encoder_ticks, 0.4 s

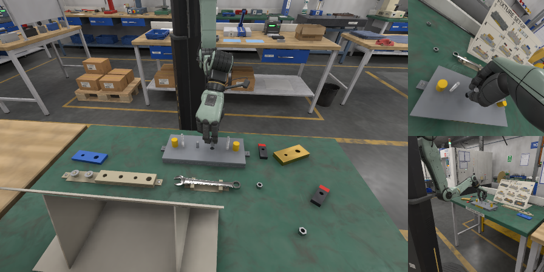R joints 18 7 103 -16 -77 25, 584 -203 927, 0 0 -100, 71 -70 0, 6, tips 19 41 149, 31 64 150, 8 68 150, -13 51 70. Torso joints 754. Base. Camera 1065 -453 1367, -71 32 -62, 41 91 0
2253,2133,3226,1869,1169,2335,6,19,41,149,31,64,150,8,68,150,-13,51,70,754,0,0,2048

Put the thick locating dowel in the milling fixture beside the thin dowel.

2246,2122,3211,1852,1201,2340,0,21,49,147,30,61,149,8,64,148,-13,51,70,754,0,0,2048
